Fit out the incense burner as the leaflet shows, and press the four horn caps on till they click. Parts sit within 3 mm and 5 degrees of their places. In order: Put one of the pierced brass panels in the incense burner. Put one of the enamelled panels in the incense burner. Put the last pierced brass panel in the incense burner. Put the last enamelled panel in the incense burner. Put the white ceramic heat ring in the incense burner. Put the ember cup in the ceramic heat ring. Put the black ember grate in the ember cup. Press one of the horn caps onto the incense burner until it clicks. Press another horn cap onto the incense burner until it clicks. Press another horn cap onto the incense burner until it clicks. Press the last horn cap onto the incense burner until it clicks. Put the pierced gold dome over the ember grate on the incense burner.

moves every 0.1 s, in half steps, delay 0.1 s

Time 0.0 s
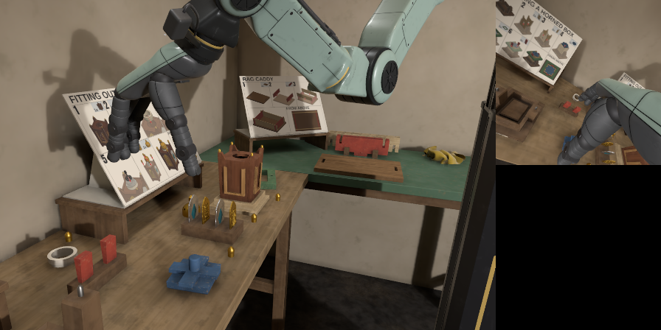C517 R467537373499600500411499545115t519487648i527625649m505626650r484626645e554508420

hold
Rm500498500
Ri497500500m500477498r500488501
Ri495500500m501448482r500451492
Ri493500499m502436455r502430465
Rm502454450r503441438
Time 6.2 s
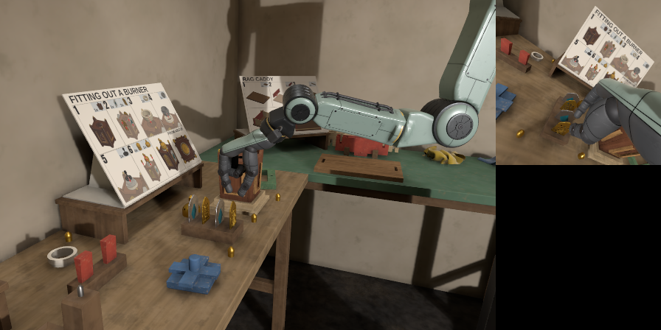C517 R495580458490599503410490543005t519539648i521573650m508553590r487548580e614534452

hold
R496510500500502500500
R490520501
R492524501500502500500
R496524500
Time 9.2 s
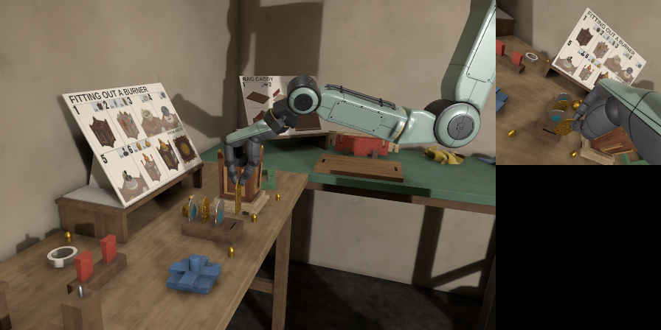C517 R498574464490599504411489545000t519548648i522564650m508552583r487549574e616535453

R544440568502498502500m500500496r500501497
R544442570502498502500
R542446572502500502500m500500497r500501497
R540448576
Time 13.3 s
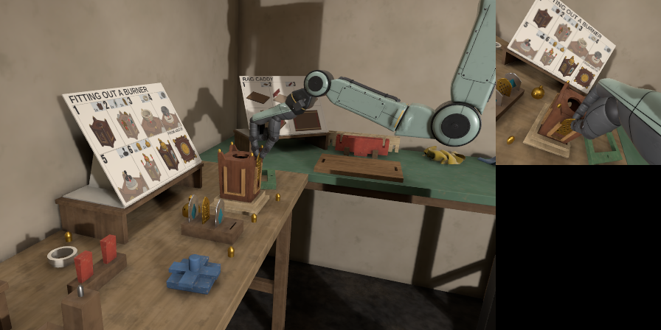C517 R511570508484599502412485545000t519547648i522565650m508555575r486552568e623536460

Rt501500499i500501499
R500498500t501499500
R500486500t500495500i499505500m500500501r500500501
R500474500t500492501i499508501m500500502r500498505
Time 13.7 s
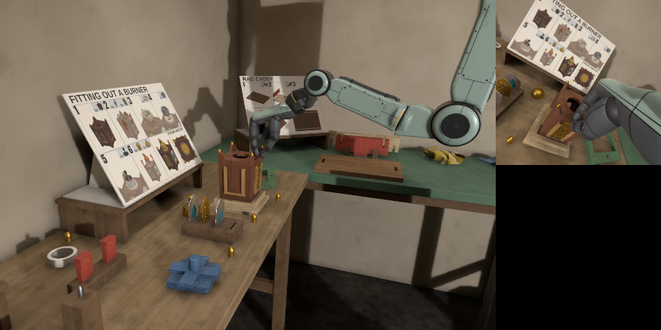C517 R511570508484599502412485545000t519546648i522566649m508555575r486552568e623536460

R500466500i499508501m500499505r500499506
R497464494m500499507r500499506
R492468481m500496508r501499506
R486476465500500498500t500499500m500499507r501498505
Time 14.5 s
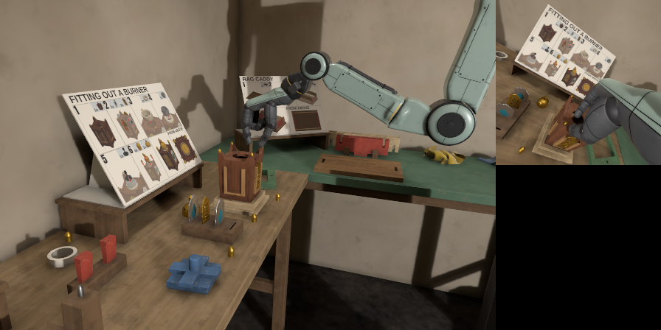C517 R506558497486599502412486545007t519538649i521575650m508552588r486548579e619535459

R450524411
R452532415500498498500
R451544423500498498500
R448550433500500498500
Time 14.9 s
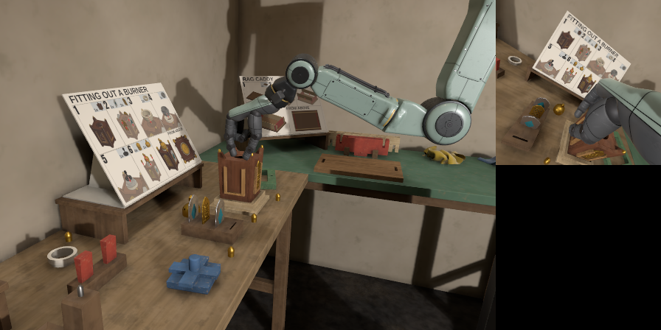C517 R495563477488599504412488545007t519538649i521575650m508552589r487548579e612534456

R454554447500500498500
R463550458
R477542472
R489534487500500500500
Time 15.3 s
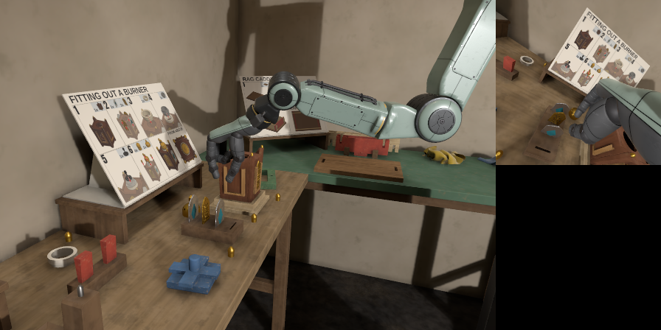C517 R485575464490599504411490545007t519538649i521575650m508552589r487548579e604532453

R495520494
R500508498
hold
hold
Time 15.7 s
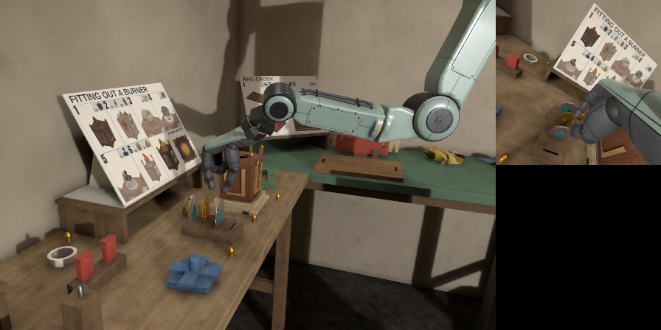C517 R484580462491599504411490545007t519538649i521575650m508552589r487548579e603531452

hold
R502512500t500502499i500497499
R504524498500498500500t501506498i501493498m500500498r500500499
R504530498t500501500i500498500m499500500r500500501
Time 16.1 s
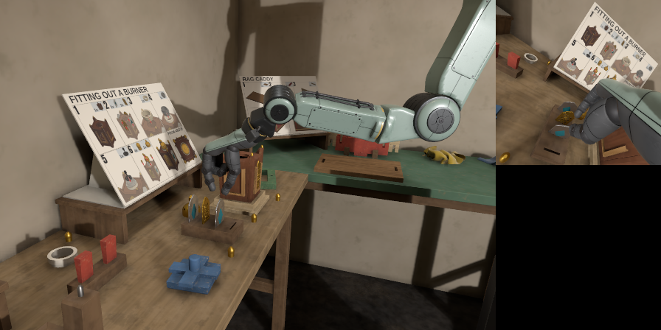C517 R484582462490599504411490545005t520539648i521573650m508552589r487548579e604532452

R500528500t500504499i500496499m500500499r500500499
R500524500t500509498i501492498m500500497r500500497
R500520500t501512497i502489496m500500496
R502514500t500495502i499505502m500500502r500500502
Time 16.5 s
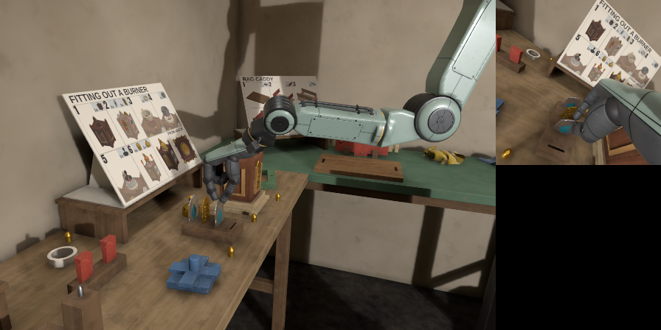C517 R484587462490599504411490544000t520546647i522566648m508552587r487548577e604532452

R502508500t500491503i499509503m500500503r500500503
R502508500t499491503i498510503
Rt500497500i500503500m500500501
Rm500500501
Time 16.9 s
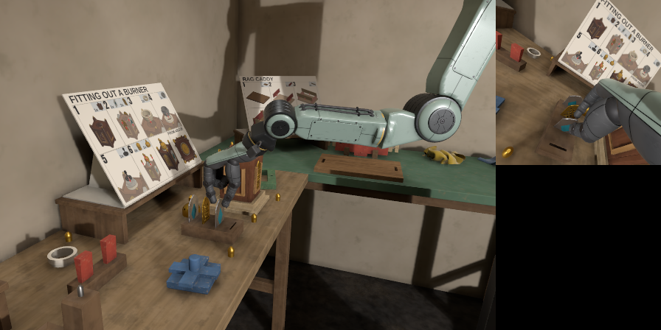C517 R485589462490599504411490544006t519538649i521574651m508552589r487548580e604532452

Rt500501499i500499499
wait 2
Rt500501500
Rt500504500i500497500
hold
Rt500504500i500496500
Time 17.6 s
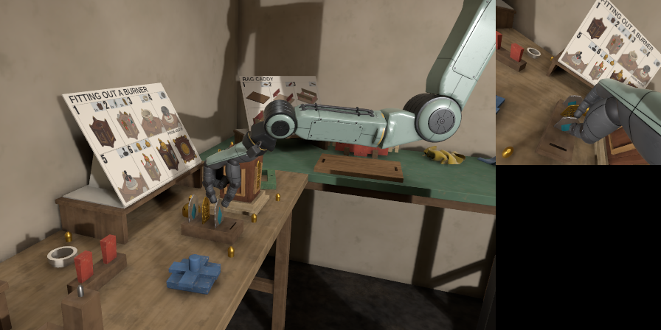C517 R485589462490599504411490544003t520540648i521573650m508552590r487548580e604532452

Rt500504500i501496500
hold
Rt500504500i501496500
Rt500504500i500496500
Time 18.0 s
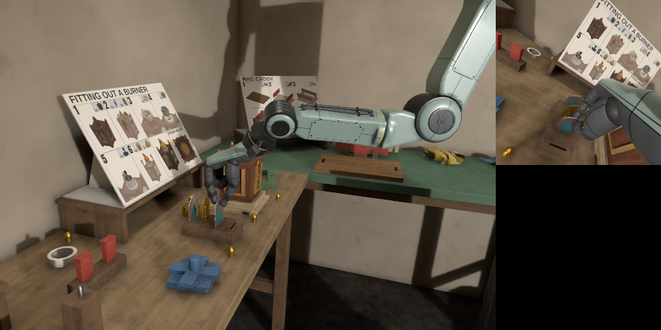C517 R485589462490599504411490544000t520545648i522568650m508552590r487548580e604532452

Rt500504500i500496500
Rt500502499i500497499
Rt501508497i502492497m500500497r500500497
Rt501513495i502487495m500499496r500500496
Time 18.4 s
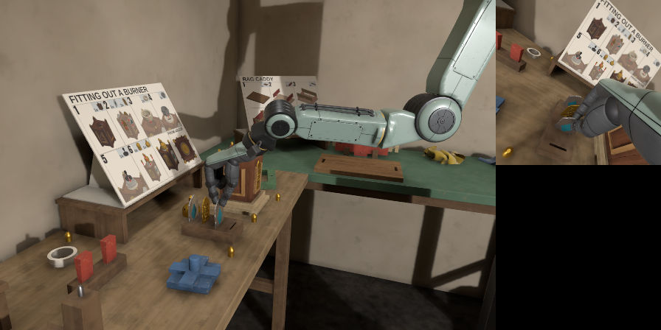C517 R485589462490599504411490544000t520547649i522566651m508552590r487548580e604532452

R500498500t501514495i502487495
R500480500t501514495i502486495m500500496r500500497
R502464500m500500496r500500497
R502462500500496500500t502514495m500500496r500500497
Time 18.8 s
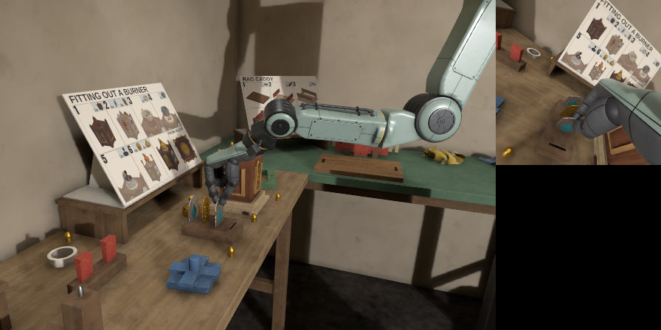C517 R485587462490599504411490544000t519548648i522565650m508552585r487548575e604532452

R500470502500490498500m500500496r500501497
R501468506500480498500m500500496r500501497
R501462508500472498500
R504458514500468498500m500501497r500501497
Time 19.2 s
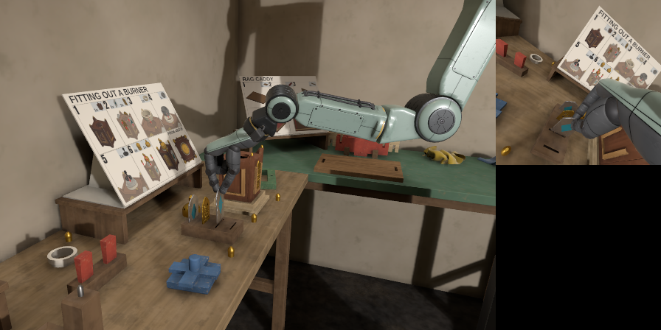C517 R485580462491599503407490537000t519548648i522564650m508552580r487549571e605532453

R504456518498464498500
R506456517498464498500
R506458519500464498500m500501498r500502499
R506458521500464498500
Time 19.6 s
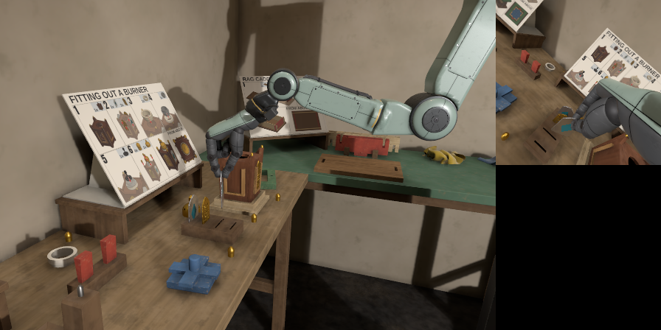C517 R486569466491600500401491508000t519548648i522564650m508553577r487550568e604532458

R504456522500464498500
R503458524500462498500
R503460526500462498500
R505462528500464498500
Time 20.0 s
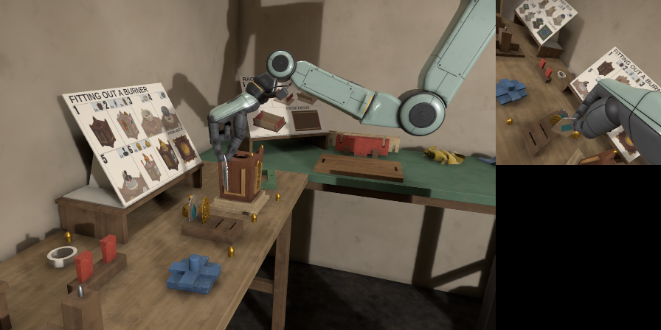C517 R487561470492600499402492483000t519548648i522564650m508554575r487552568e600530462

R507464527500464498500
R505466530500464496500
R504468534500464496500
R504472536500464498500
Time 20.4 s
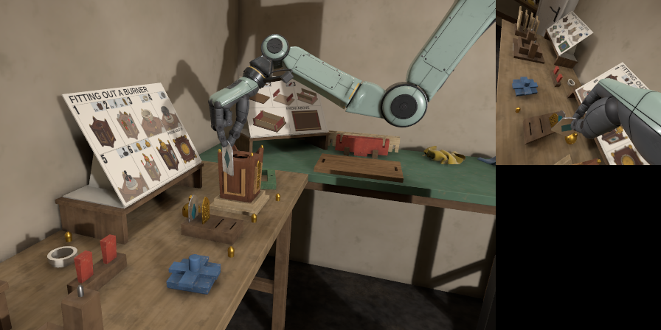C517 R488553476494600497411493456000t519548648i522564650m508554575r487552568e593526468

R506476538500464498500
R507478542500464498500
R505482544500464498500
R505494546502464498500
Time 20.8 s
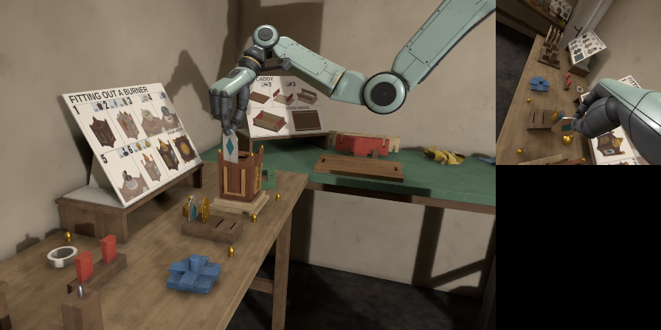C517 R489547486495600496429494430000t519548648i522564650m508554575r487552568e583518479

R505504546502464498500
R506510538502468498500
R505512528500474498500
R504512516500482500500
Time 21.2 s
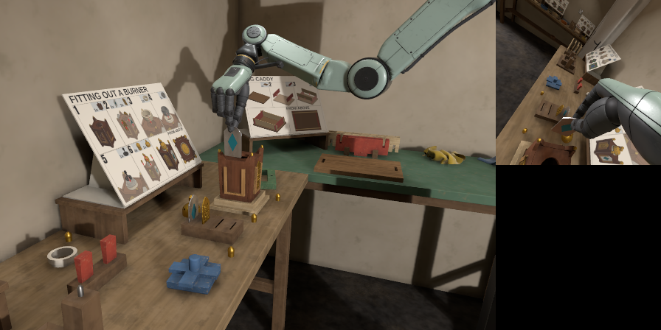C517 R490548494497600496447495415000t519548648i522564650m508554575r487552568e577512485

R503508506502488500500
R500506502
hold
R500502502500500500500
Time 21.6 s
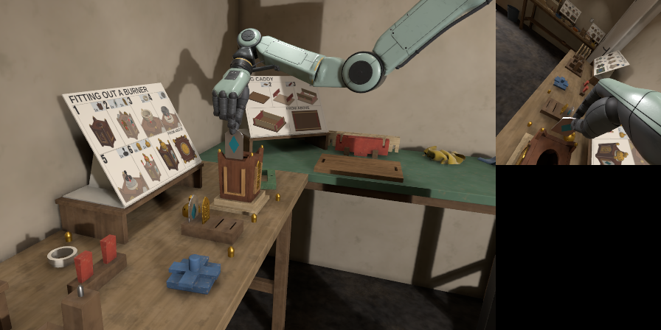C517 R491550496498600496456496410000t519548648i522564650m508554575r487552568e575509487

R500502502
R502502502
hold
hold
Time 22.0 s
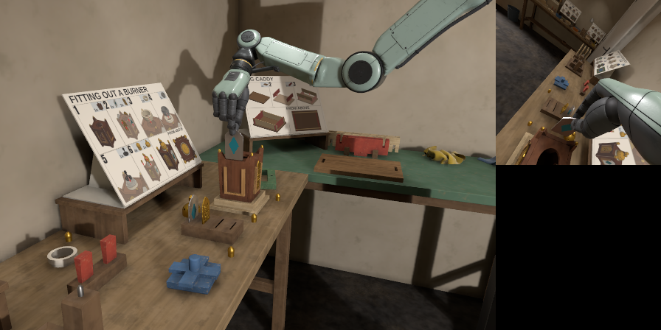C517 R491550496498600496456496410000t519548648i522564650m508554575r487552568e575509487

hold
R502506504498502500500
R503514510494504501500
R503518512494506503500
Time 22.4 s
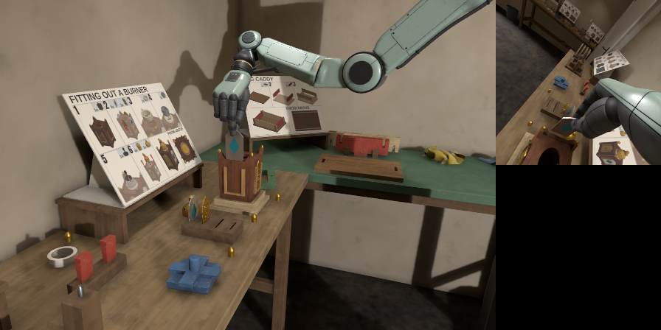C517 R491551497498600495455495411000t519548648i522564650m508554575r487552568e575509487

R503520510494504503500
R505520506
R502516504
R502512502
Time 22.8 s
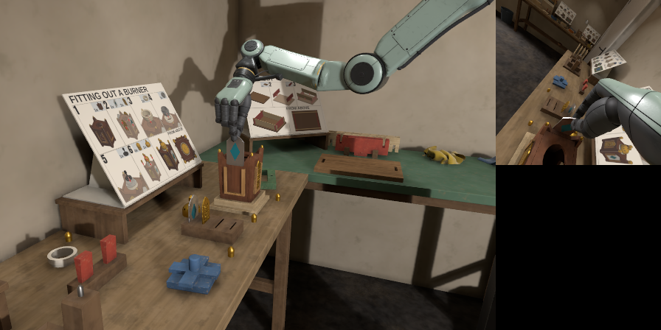C517 R492556499496600492453491412000t519548648i522564650m508554575r487552568e577510488

R500506502
hold
R500500500
R500506500
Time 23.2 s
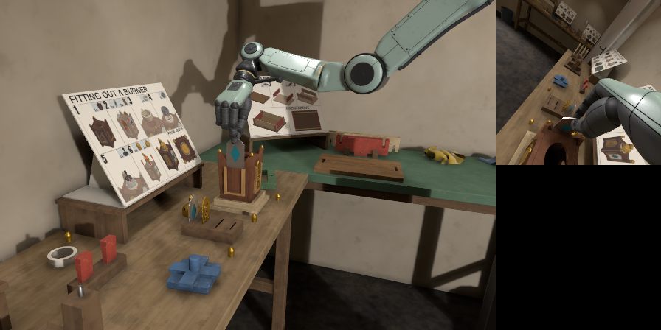C517 R492557499496600492453491412000t519548648i522564650m508554575r487552568e577510488

R500514500
R500522502
R502528504
R502536504
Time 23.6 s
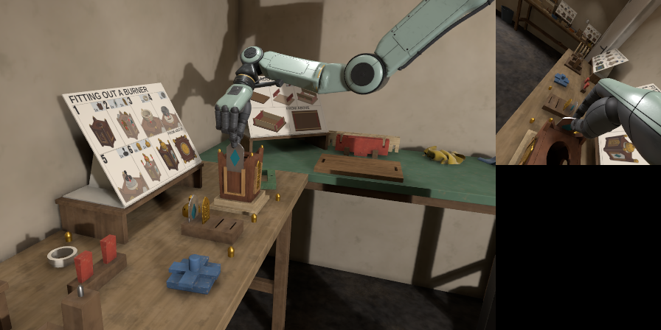C517 R492561499496600492453491412000t519548648i522564650m508554575r487552568e577510488

R500542502498500500500
R500536500
R498524500
R500512500
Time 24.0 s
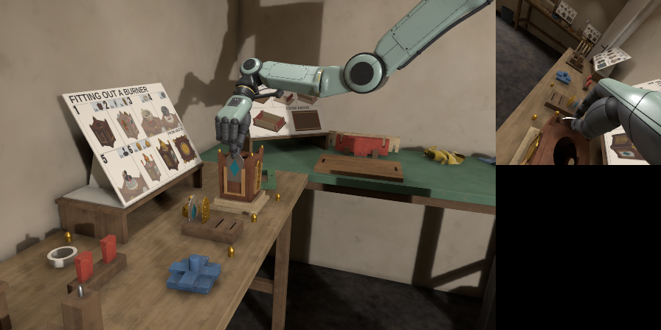C517 R492569499496599491453490412000t519548648i522565650m508554575r487552568e577510489

R500502500
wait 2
R500500500t501507498i501493498
R500498500t499500500i500499500
Rt500499500i500501500
R502498502
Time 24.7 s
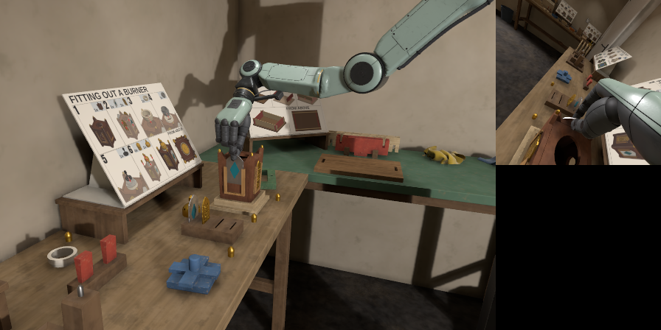C517 R492569499496600491453490412000t519547648i522566651m508554575r487552568e577510489

R502498502t500499500i500501500
R500494500
R500484500t500495500i499504499m500500501r500500501
R500472500t501492500i499509499m500500502r500498505
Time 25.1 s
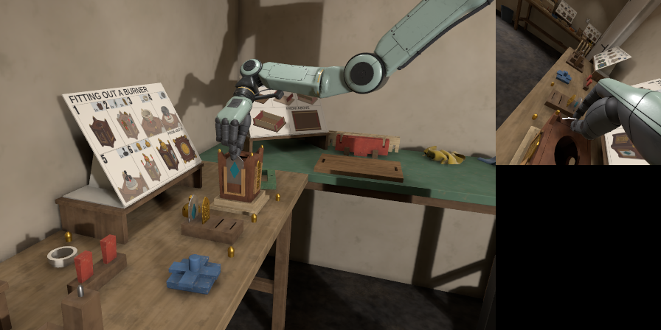C517 R492568500496600491453490412000t519546648i522568651m508554575r487552568e577510489

R500466500500502500500i499509499m500499508r500497508
R502464498500504500500i499505500m500497508r500497508
R499470492500510500500t500498500m500499508r500499506
R495478487500518500500m500500506r500500504
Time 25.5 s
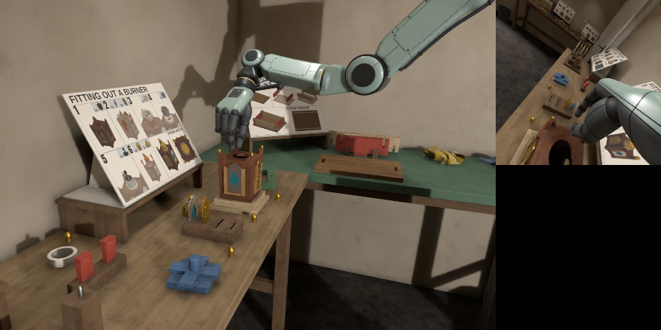C517 R492561499496600491451490413006t520539648i521576650m508551583r487549576e578511489

R489484477500528500500i500499500m500502504
R483484470500534500500m500500503r500500501
R482488464498536500500m500500502
R480492460498538500500
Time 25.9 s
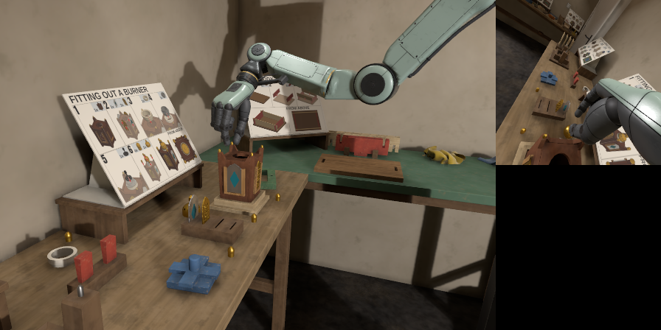C517 R489557494494600492433490426007t519538648i521576650m508552589r487549579e582516484

R480500460500538500500
R480506460500536502500
R482512462500536502500
R484516464500536502500
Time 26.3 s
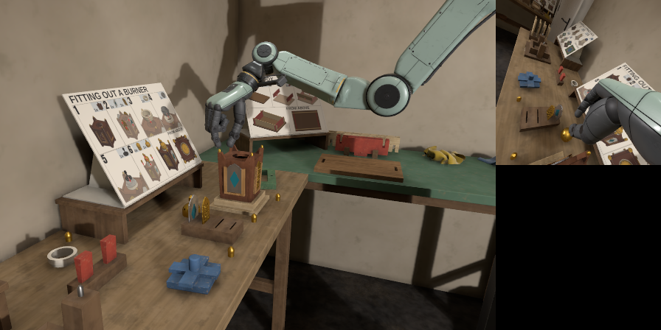C517 R485558485492600494415490449007t519538648i521575650m508552589r487549579e588522475

R482520466500538502500
R482522468502538500500
R485524469502536500500
R487526469500536502500
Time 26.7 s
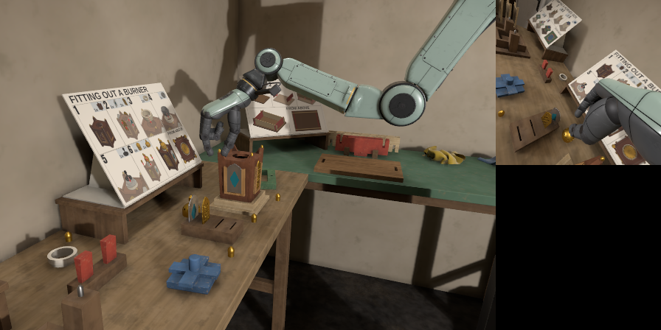C517 R481562478491600497404491475007t519538648i521575650m508552589r487549579e593526467

R489528469500538502500
R491530469500538500500
R489532471502536500500
R487534473502536500500
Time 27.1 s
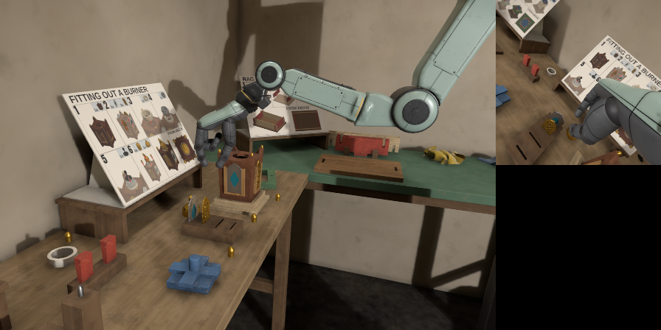C517 R478568471490600499401490504007t519538648i521575650m508552589r487549579e597529461

R487536475500538502500
R490536479500536502500
R494534483502532500500
R495528487502528500500
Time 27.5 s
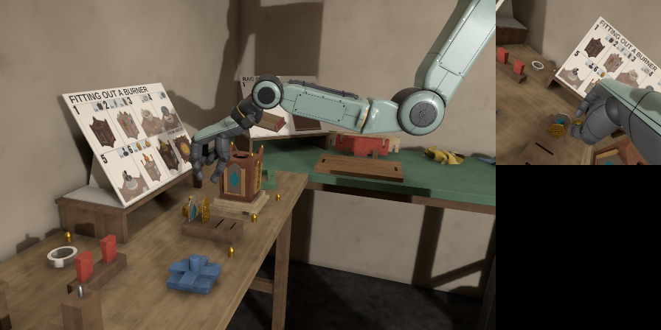C517 R476576466490599502405490531007t519538648i521575650m508552589r487549579e597529456

R497518490500520500500
R500510496500514500500
hold
R500502500
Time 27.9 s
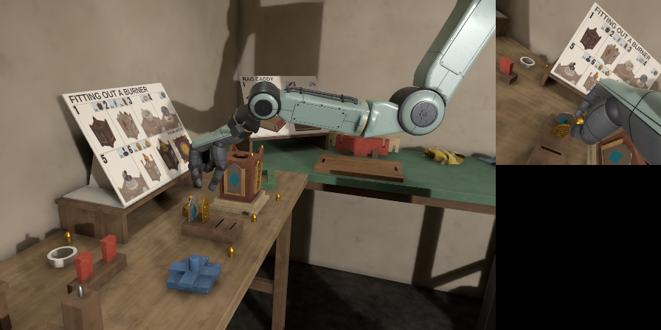C517 R476580465490599503411490544007t519538648i521575650m508552589r487549579e595528453

R500502500
R500504500
hold
hold
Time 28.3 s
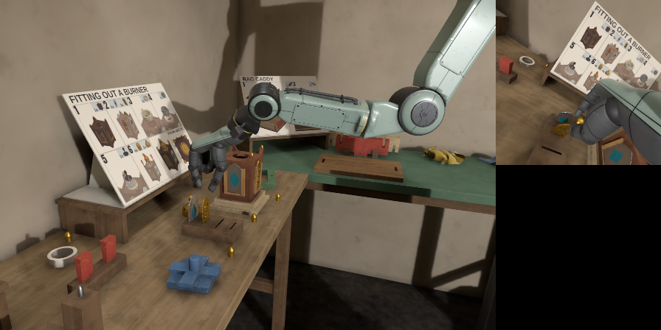C517 R476580465491599503411490544007t519538648i521575650m508552589r487549579e595528453

hold
R500510500500502500500t500501500i500498500
R500522500t500502500
R500528498t501510497i502490497m500500497r500500498
R500528498t500501500i500499500m499500500r500500501
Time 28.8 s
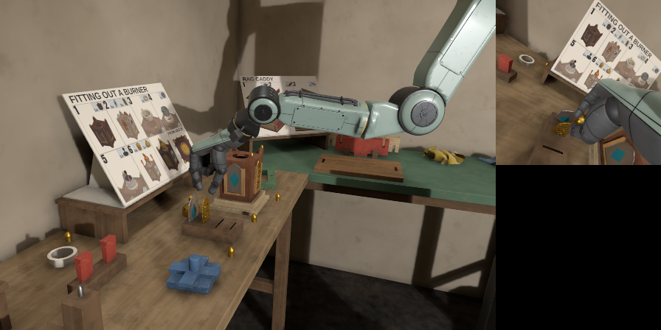C517 R476582465491600504411490545006t520539648i521574650m508552589r487549579e595528453

R500524500t500504499i500496499m500500499r500500499
R502516500t501508498i501492498m500500497r500500497
R502508500t500497501i500502501m500500501r500500501
R500504500t500501500i500499500m500500501r500500501
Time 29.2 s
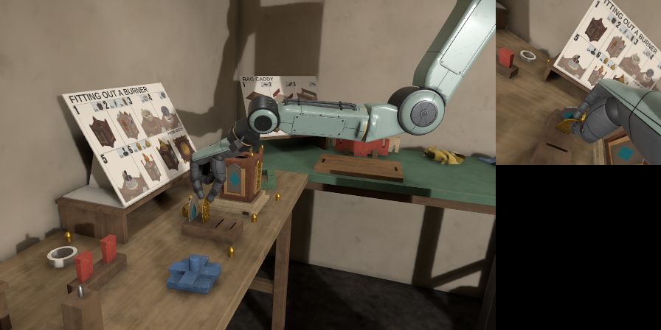C517 R476588464491600504411490545000t520545647i522567648m508552587r487549578e595528453

R500504500t499492502i499508502m500500503r500500503
R500502500t499495501i499504501
hold
Rt500499500
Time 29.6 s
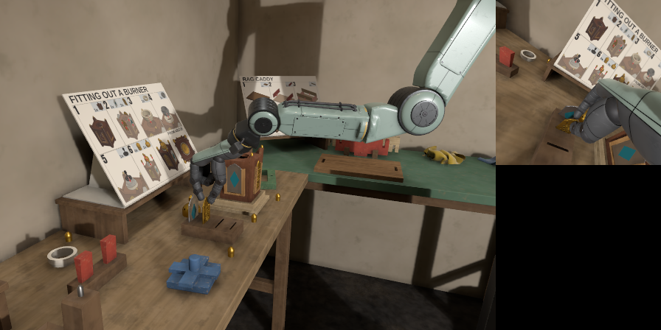C517 R476589464491599504411490545003t519541648i521572650m508552589r487549580e595528453

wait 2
Rt500503500i500497500
Ri501495500
Rt500503500
Rt500503500i501495500
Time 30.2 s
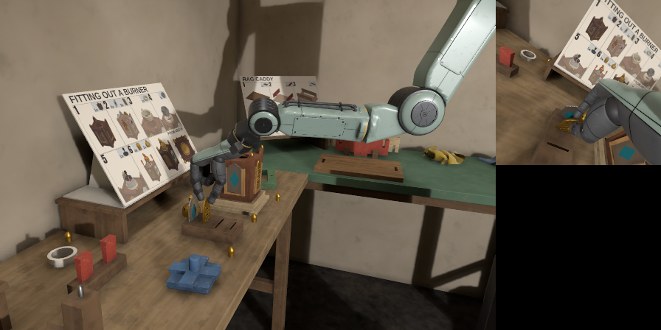C517 R476589464491599504411490545001t519542648i521570650m508552589r487549580e595528453

Rt500503500i500495500
Rt500503500i500495500
Rt500503501i500496500
Rt500499500i500498499
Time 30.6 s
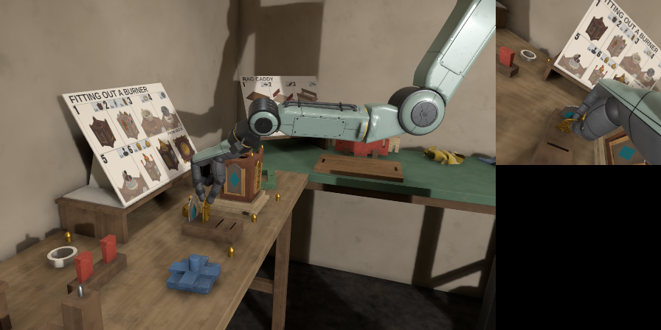C517 R476588464491599504411490545000t520545648i522565651m508552589r487549580e595528453

Rt500505498i501493497m500500499r500500498
Rt501511496i502488495m500499496r500500496
Rt502517494i502489495
Ri502490496m500500496r500500496
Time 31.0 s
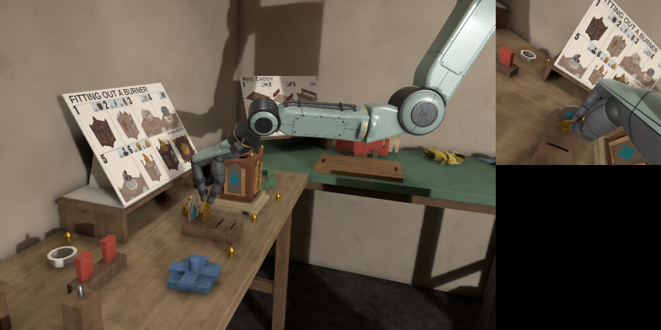C517 R476588464491599504411490545000t519543649i523560650m508552588r487549578e595528453

R500490500t502517494i502491496m500500496r500500497
R500474500t502515495i502491496m500500496r500500497
R498452502i501491496m500500496r500500497
R503440508
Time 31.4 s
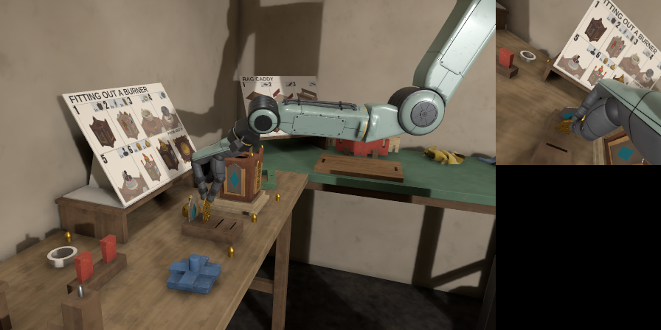C517 R475586465491599504411490545000t520544649i523560650m508552583r487549574e595528453

R504428520t502516495i501491496m500500496r500501497
R506416536
R505408550i501492496m500501497r500501497
R508408557
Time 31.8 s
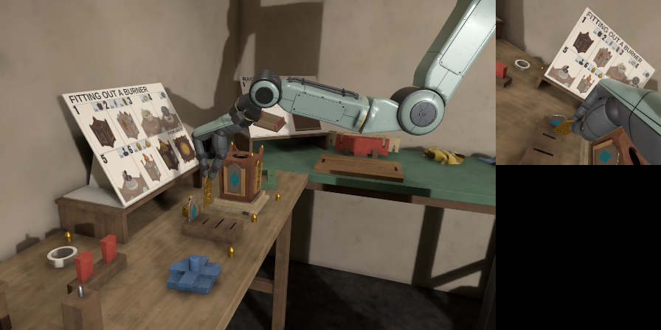C517 R476570469490599504411490545000t519543649i523559649m508552578r487550570e595528454

R511414565i502492496m500502499r500501498
R512422571
R512428577500500498500
R511430581500500496500
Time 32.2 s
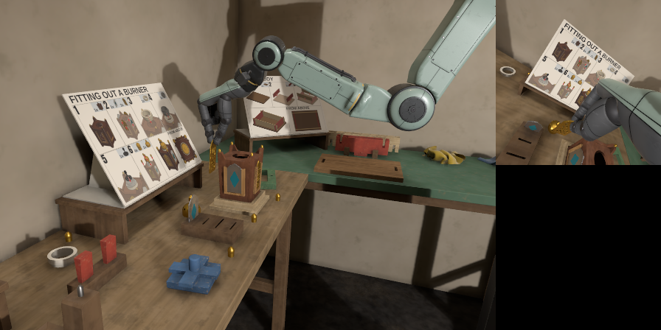C517 R479552483490599504411490545000t519544649i523559649m508554576r487551568e592527460

R510436587500500496500
R510448591500500496500t503517494i501492496m500500499r500501500
R510470589500500496500
R505498582500500496500
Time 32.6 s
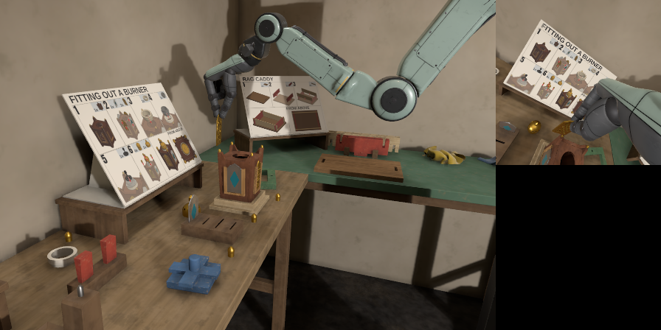C517 R481538502492600503411492545000t519544649i524559649m508554576r487551568e586523468

R501528564500500496500
R499556544
R497560525500500498500
R499548508
